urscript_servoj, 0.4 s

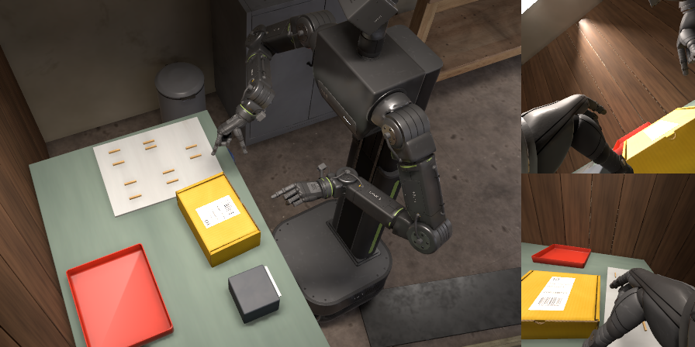R joints 8 50 -41 142 3 -72 97, 411 -138 175, 25 47 -84, 92 -38 7, 60, tips 13 -11 103, 12 87 104, 5 37 62, -8 33 55, -18 33 50. L joints -3 44 -71 127 -86 -68 106, 347 80 156, 81 -19 -55, -57 -4 -82, 60, tips 13 10 103, 13 -88 104, 5 -37 62, -8 -33 55, -18 -33 50. Torso joints 859. Base. Camera 865 815 1547, -30 -50 -82, -88 48 3
servoj([0.1318, 0.8800, -0.7176, 2.4707, 0.0535, -1.2592, 1.6844]) # right
rq_move(65) # right
set_thumb([0.013, -0.011, 0.103]) # right
set_index([0.012, 0.087, 0.104]) # right
set_middle([0.005, 0.037, 0.062]) # right
set_ring([-0.008, 0.033, 0.055]) # right
set_little([-0.018, 0.033, 0.050]) # right
servoj([-0.0512, 0.7729, -1.2363, 2.2252, -1.4939, -1.1891, 1.8531]) # left
rq_move(67) # left
set_thumb([0.013, 0.010, 0.103]) # left
set_index([0.013, -0.088, 0.104]) # left
set_middle([0.005, -0.037, 0.062]) # left
set_ring([-0.008, -0.033, 0.055]) # left
set_little([-0.018, -0.033, 0.050]) # left
set_torso([0.859])
set_base([0.000, 0.000, 0.0000])

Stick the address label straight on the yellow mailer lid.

servoj([0.0627, 0.9990, -0.6530, 2.5273, 0.0874, -1.2071, 1.7271]) # right
set_thumb([0.013, -0.011, 0.104]) # right
set_index([0.012, 0.089, 0.104]) # right
set_ring([-0.008, 0.034, 0.055]) # right
set_little([-0.018, 0.033, 0.049]) # right
servoj([-0.1044, 0.8350, -1.2038, 2.2719, -1.5210, -1.1880, 1.8795]) # left
rq_move(64) # left
set_thumb([0.013, 0.011, 0.104]) # left
set_index([0.013, -0.089, 0.105]) # left
set_ring([-0.008, -0.034, 0.055]) # left
set_little([-0.017, -0.033, 0.050]) # left
set_base([0.000, 0.000, 0.0001])
